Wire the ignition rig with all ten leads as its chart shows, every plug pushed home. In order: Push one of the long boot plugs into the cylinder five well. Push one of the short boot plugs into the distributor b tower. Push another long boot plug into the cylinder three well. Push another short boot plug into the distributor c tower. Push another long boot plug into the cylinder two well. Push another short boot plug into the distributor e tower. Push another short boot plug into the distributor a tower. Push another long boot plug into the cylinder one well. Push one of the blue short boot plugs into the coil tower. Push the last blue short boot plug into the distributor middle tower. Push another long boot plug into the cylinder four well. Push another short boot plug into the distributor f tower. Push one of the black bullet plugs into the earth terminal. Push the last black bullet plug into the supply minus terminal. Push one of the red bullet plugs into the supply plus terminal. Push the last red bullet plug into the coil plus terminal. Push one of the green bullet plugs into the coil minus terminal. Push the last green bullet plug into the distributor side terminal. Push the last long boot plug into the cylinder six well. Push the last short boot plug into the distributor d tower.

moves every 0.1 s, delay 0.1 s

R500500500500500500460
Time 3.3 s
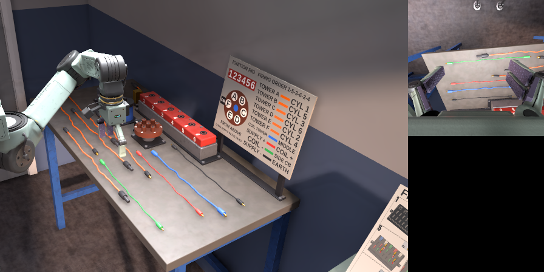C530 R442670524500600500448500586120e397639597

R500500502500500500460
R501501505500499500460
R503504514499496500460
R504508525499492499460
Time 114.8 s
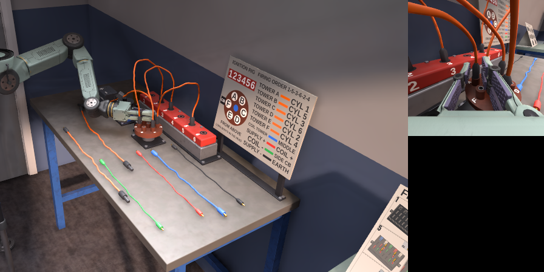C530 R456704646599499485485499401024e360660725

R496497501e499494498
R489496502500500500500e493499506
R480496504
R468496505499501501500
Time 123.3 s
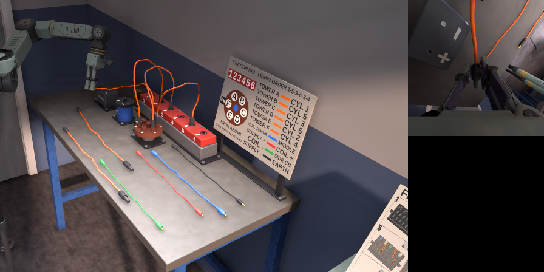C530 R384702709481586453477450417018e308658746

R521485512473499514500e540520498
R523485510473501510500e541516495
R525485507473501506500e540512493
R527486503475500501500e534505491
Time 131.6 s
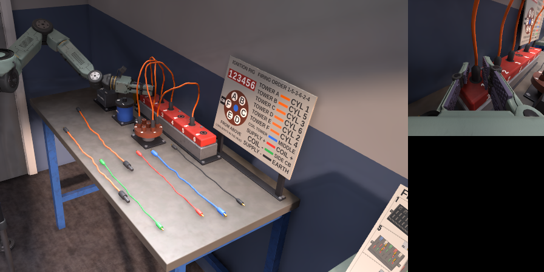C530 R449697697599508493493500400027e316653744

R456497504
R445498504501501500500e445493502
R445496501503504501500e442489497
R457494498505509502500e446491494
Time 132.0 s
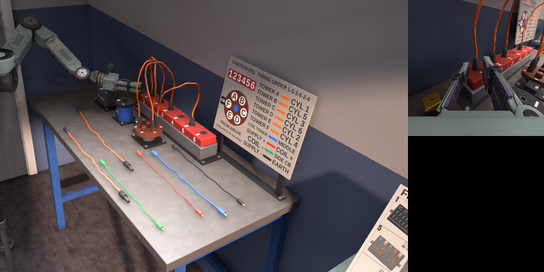C530 R430695698599509493493501400027e296649743

R474494495509516504500e457499494
R488496493514520506500
R496496491518521507500
R498496490521521508500
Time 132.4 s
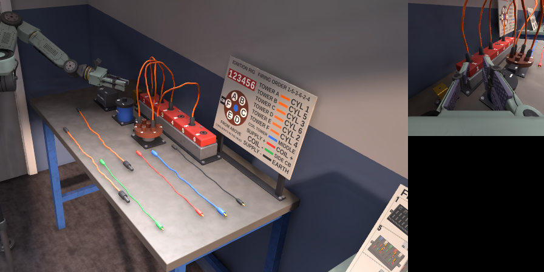C530 R420693696594519473470514406027e283649741

R499496490524521509500
R500495489526520509500
R502495486528519509500
R502496485528517509500e525477494
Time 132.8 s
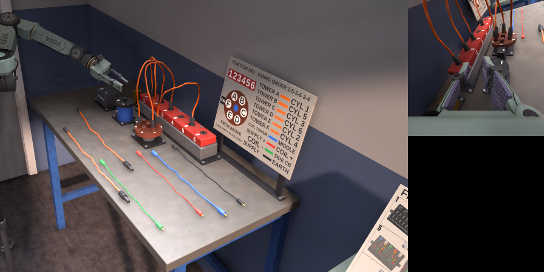C530 R420691691580543458442538428027e287645741

R502496486526514508500e526482495
R502497488525512507500e527487496
R502496486526512507500e531489496
R502496483528513507500e536492496
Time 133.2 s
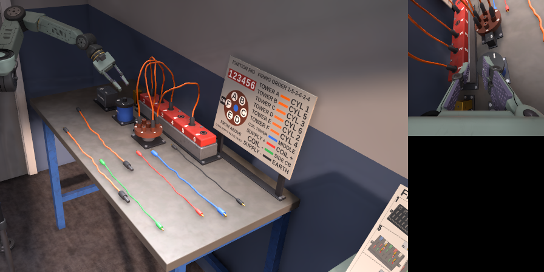C530 R421689685565567464424552460027e299639739

R503496483529512506500e540493494
R503496482530511505500e544493492
R502496481530510504500e546492488
R502496480531510503500e549493485
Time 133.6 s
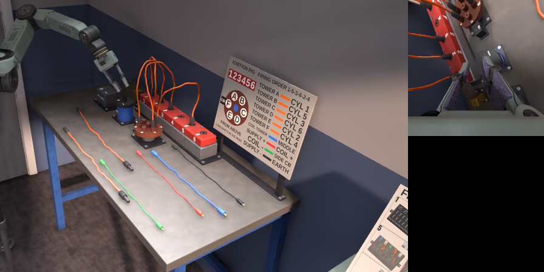C530 R422688678554583486416554496027e317636736

R501497479532510502500e551494481
R501496477532509501500e552495477
R500496475531508499500e552497473
R499496471532508497500e555499468
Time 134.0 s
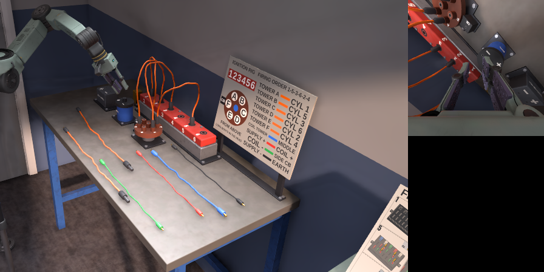C530 R423686669551584518416545531027e338634728

R498496468531507494500e555501463
R497495461529506492500e556503455
R498494452524504490500e553498443
R501495447516500490500e544491435
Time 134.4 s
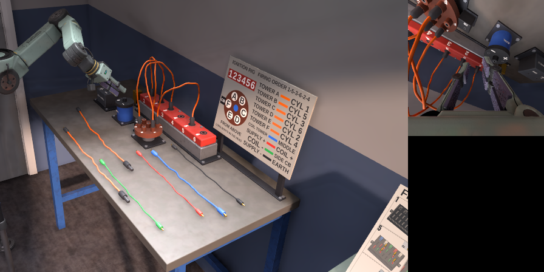C530 R422684655561566545423533556027e361635710

R506498444504493493500e538495435
R513502446492487498500e534507443
R520508455483483504500
R524512465479481507500e521517469
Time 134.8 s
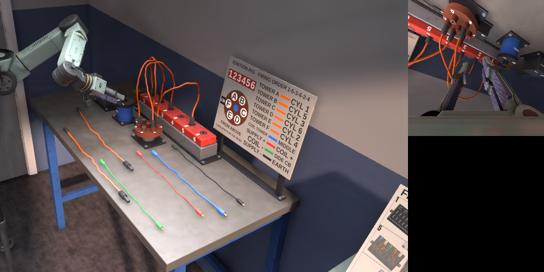C530 R427683632559561554419537546027e376636686

R526515474477481509500e517518478
R528516478476480509500
R529518482477479509500
R530520484477478509500
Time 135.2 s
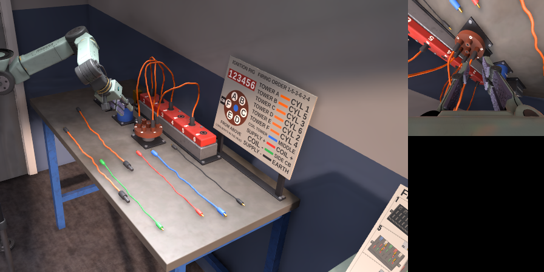C530 R438689621535582545407535508027e383645677

R530522486477478509500
R529523489477478508500
R530525490478477507500
R530528491479477507500
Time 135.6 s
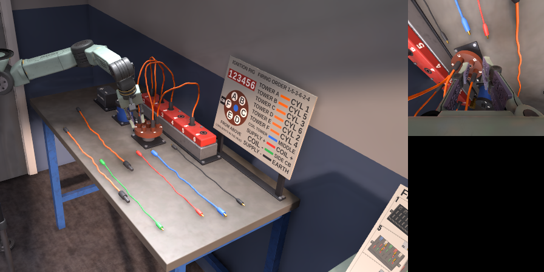C530 R450698616512597523407519467027e388656671

R528531492481479507500
R525532494485483505500
R518528496491490502500
R510521498
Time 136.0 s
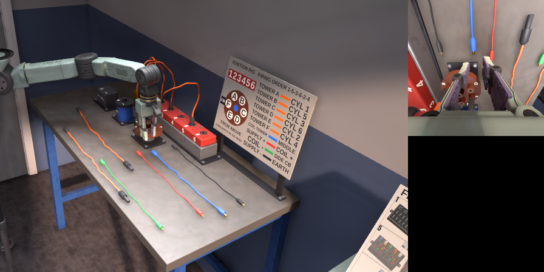C530 R461711613499600502419500441027e391666666

R505513499
R502507500
R500503501
R500501501
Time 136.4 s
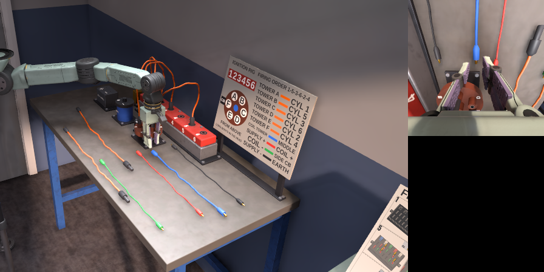C530 R462716612500600500420500440027e391668666

hold
hold
R504506494499500500497
R508512488
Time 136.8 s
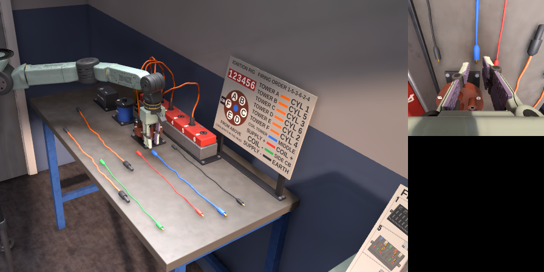C530 R463716612500600500420500440027e391668665

R509518485
R509518488
R506515493
R503511496
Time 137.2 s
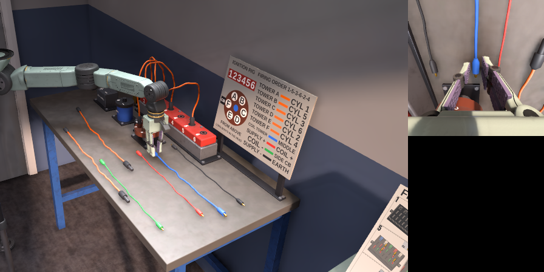C530 R466724607499600499420499440024e392672657

R501505498
hold
hold
R500500500
R500500500500500500476
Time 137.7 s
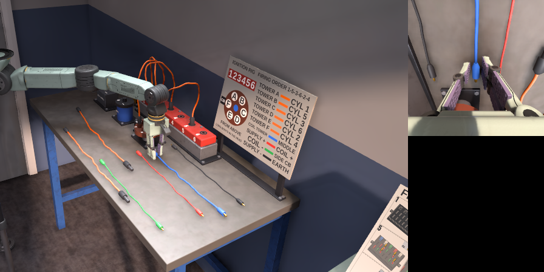C530 R467725606500600499420500440024e392672657

hold
hold
hold
hold
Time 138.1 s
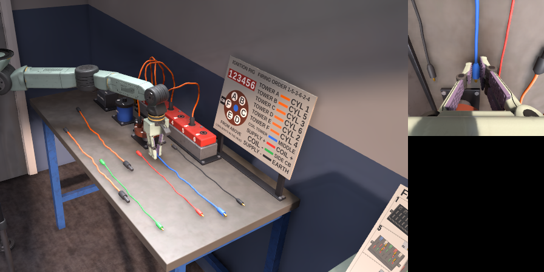C530 R467725606500600499420500440015e392672657

hold
hold
hold
R500496500
R500491500
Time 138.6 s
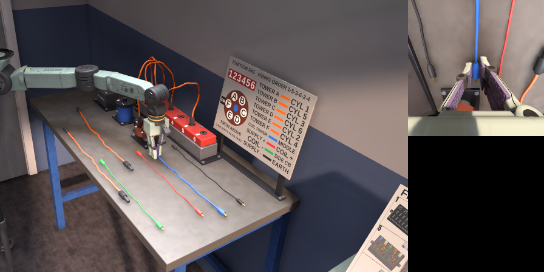C530 R467725606500600499420500440014e392672657

R497480501
R494471503500501499500
R490470505502508496500
R488475506504516493500
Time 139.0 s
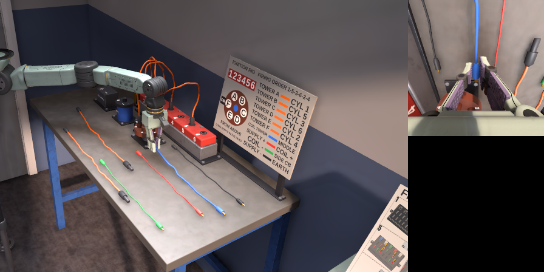C530 R464714607503600500417502444014e391667661

R488483505505524490500
R490488504506529488500
R491491504507531487500
R491490504508531487500e493494531
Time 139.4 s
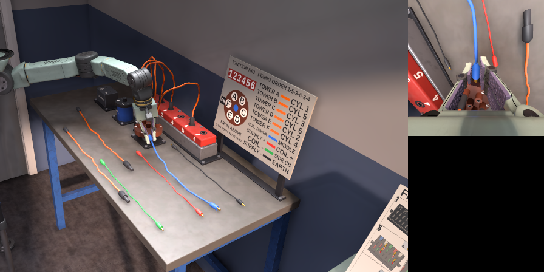C530 R460708609521598505404522480014e389662674

R491490505508530486500
R490490505509530486500
R490490505509530486500
R489490505510530486500
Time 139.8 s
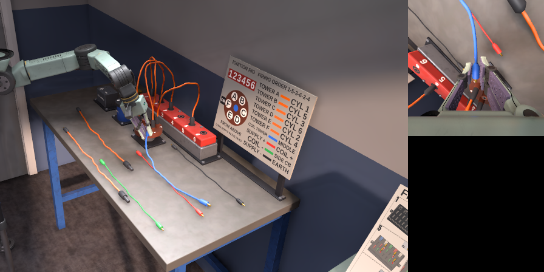C530 R456704611543590504412540526014e385659687

R489490507510529485500
R488490508510529485500
R488490509510529485500
R487489509511529484500
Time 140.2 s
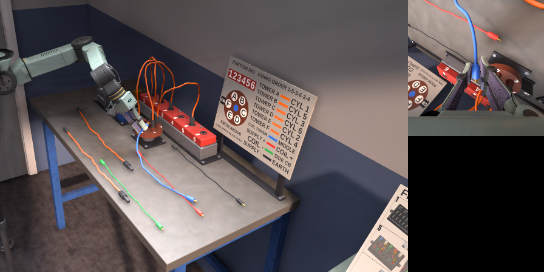C530 R451700614561579495442550565014e378655701

R487488509511528483500
R487488510511527482500
R486489512511527482500
R485489513511526481500
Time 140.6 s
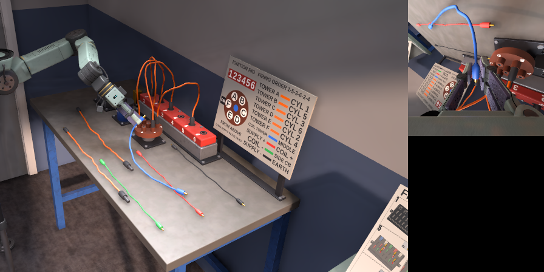C530 R445695618575563479485546588014e367653715

R485488515511526480500e465508539
R484488517511525479500e462511538
R484489519511523478500e458510537
R484490521511522478500
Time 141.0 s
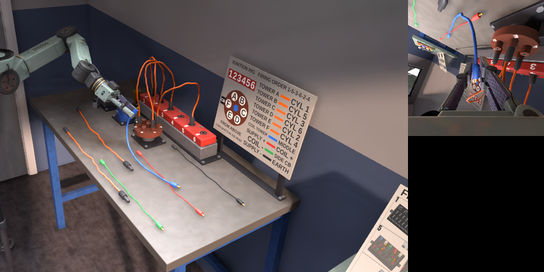C530 R438690625580545461530527592014e351656731

R485491525512521478500
R486492531513518478500
R487496542512512482500e444508526
R489499552510505490500e443504520
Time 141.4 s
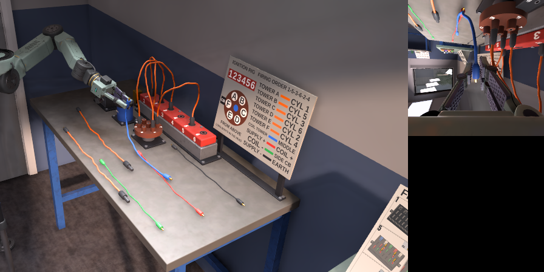C530 R431687638580529447556497583014e329659742

R493503552503495503500e453490510
R497505546495486515500
R499505537491481522500e480465493
R500504530490480523500e491480495
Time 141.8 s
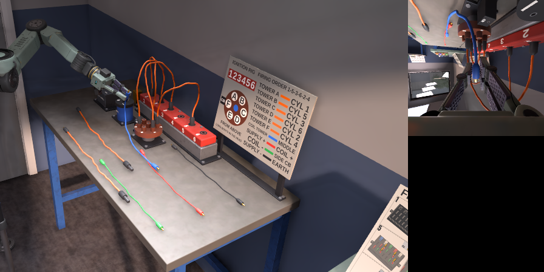C530 R429688657582540458542508590014e313651744

R500503525489481523500e501502500
R500503522488481523500e505507502
R499502519487482523500e506497498
R499501518486482523500
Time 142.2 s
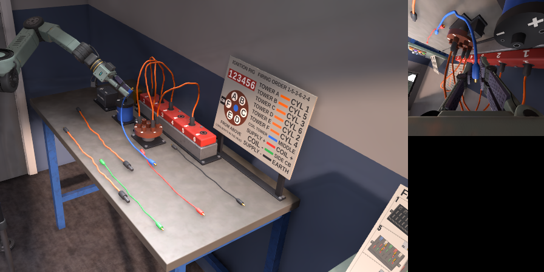C530 R428690667575560471510534594014e313651744

R499500517484482523500
R499500517482482523500
R499500516480483522500
R499500515478484522500
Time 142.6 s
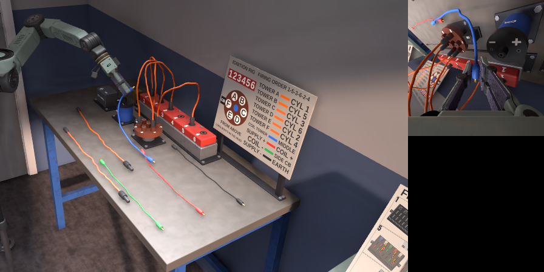C530 R428689674560574470473554579014e316649743

R499500515477485521500
R498500515476485521500
R498500514475486521500
R498500513474488521500
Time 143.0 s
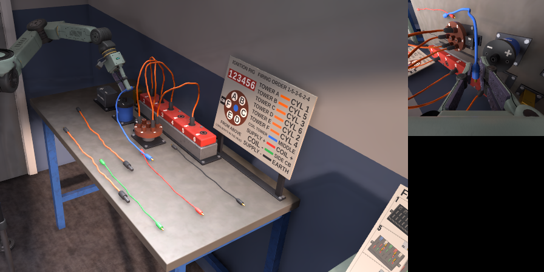C530 R427689680546577455440564548014e317656745

R498500513473489520500
R497500513472489520500
R497501512472491519500
R497501512471492519500e499531504
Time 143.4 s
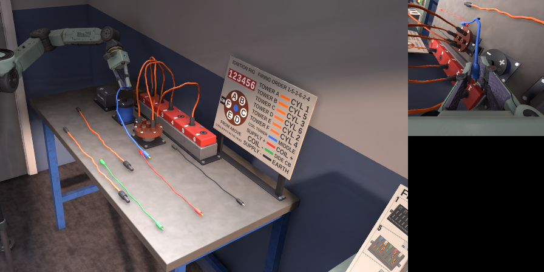C530 R425689685534564431418556512014e318669747

R497501511471493518500
R497501512470493518500
R497501511470495518500
R497501510470496517500
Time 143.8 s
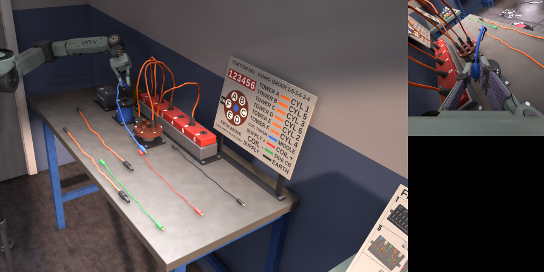C530 R424690690528538412407533484014e318683748

R496501509469496517500
R496502508470497516500e493537496
R495503502478498511500
R494503494487499506500
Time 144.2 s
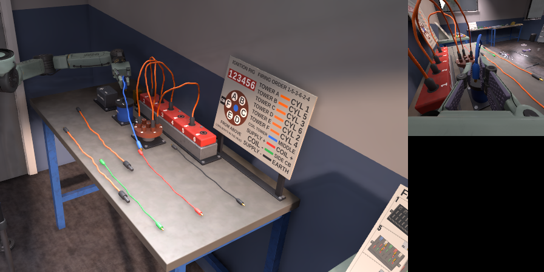C530 R422690693528506404404503472014e315698746

R498503482494500503500
R504503474
R506502475
R505501484
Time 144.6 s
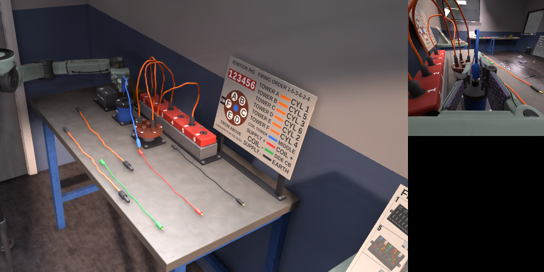C530 R423692684528501404404499472014e316702745

R503501491
R502501495
R500500497
hold
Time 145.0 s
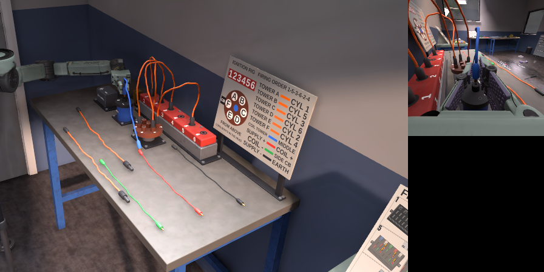C530 R424692682528501404404499472014e317702745

hold
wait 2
R501502500499500500500
R501504501
R500506501
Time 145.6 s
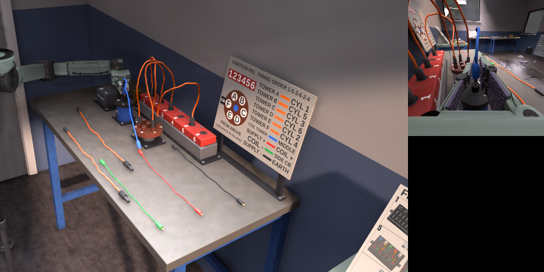C530 R424692682528501404404499472014e317703745

R500506500
R500507500e500501500
R500507500e499501500
R501506500e499500500
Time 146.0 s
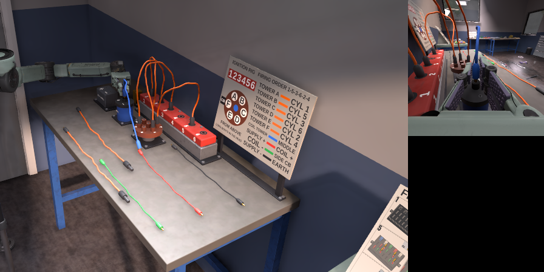C530 R424694682528500404404499472014e317704745

hold
hold
hold
R501506500
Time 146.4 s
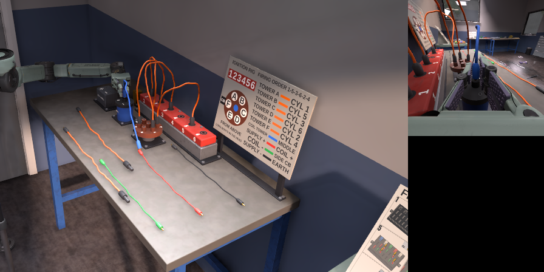C530 R424695682528500404404499472014e317704745

R501510500
R501514500
R501516499501500501500
hold
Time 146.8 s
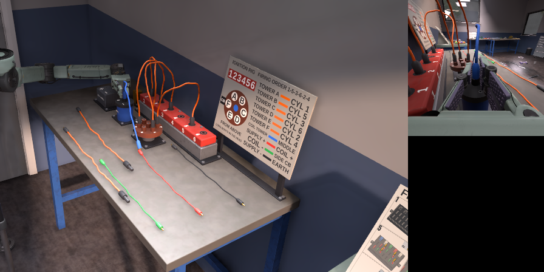C530 R424697682528498404404500472015e317706744

R501512499
hold
hold
R501507499
R501503499
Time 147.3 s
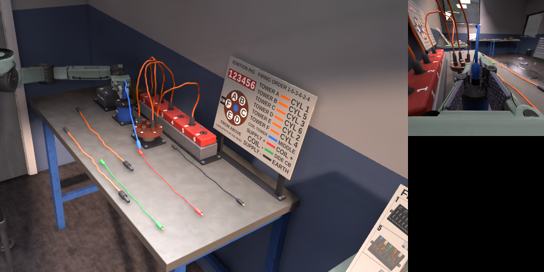C530 R424697682528498404404499472014e317706744

R501501499
R501499499
hold
R500499500
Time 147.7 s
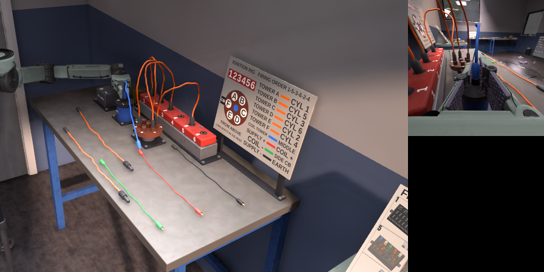C530 R424697682528500404404499472014e317705744

hold
hold
R500500500500500500510
R500500500500500500509
hold
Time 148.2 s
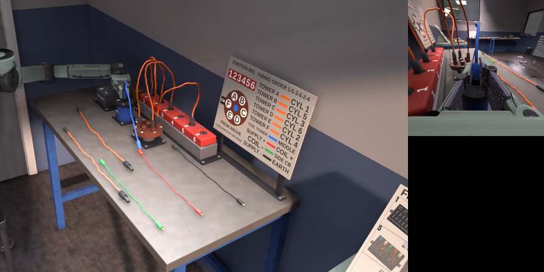C530 R424697682528500404404499472019e317705744

hold
hold
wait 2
R500498503
R498496507
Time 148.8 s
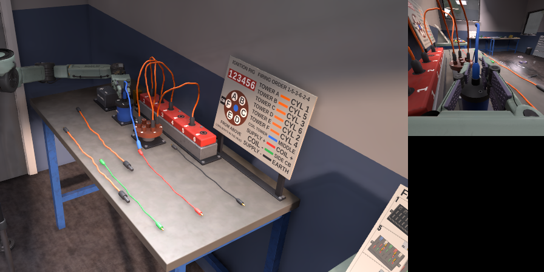C530 R424697682528500404404499472024e317704744

R495495517
R491495528500499500500
R479491537500499499500e477492506
R466486537501499498500
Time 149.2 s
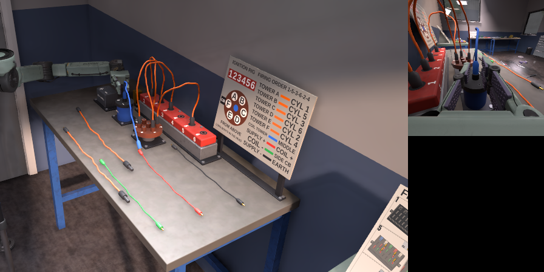C530 R419694692529500404404499471024e312703746

R451480522502500497500
R441477502503502496500
R438476488503503496500e449494499
R438476484502504497500e449493496
